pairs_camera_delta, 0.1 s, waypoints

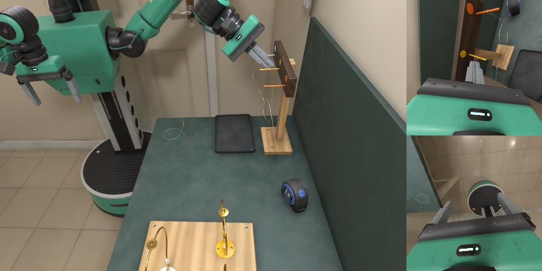R -425 -105 730, 8 75 66, -100 8 2, 110. L 175 -191 674, 74 65 17, -63 57 53, 0. Camera 575, -8 -75 -66

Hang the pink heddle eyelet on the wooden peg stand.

R: position x=+0 y=+0 z=+0 rotation rx=-0.1 ry=+0.0 rz=+0.0 | L: position x=+0 y=+0 z=+0
